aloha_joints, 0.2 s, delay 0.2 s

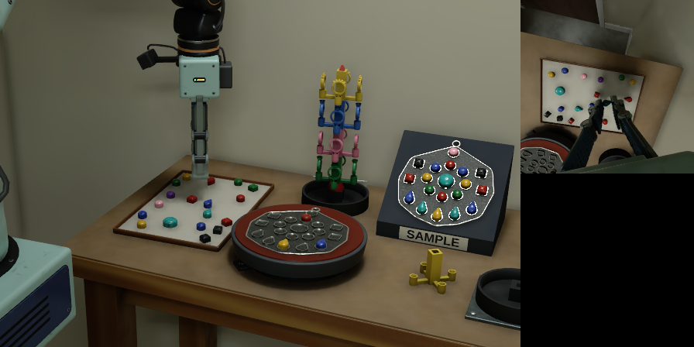R joints -13 53 -25 77 24 55 49, 627 -17 61, 0 0 -100, 91 41 0, 19. Torso joints 411. Base. Camera -564 -524 575, 88 30 -38, 33 -94 2
[-0.235, 0.927, -0.437, 1.347, 0.425, 0.958, 0.860, 0.14, 0.411, 0.000, 0.000, 0.000]

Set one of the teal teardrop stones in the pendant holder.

[-0.166, 0.770, -0.486, 1.580, 0.425, 0.911, 0.822, 0.10, 0.411, 0.000, 0.000, 0.000]
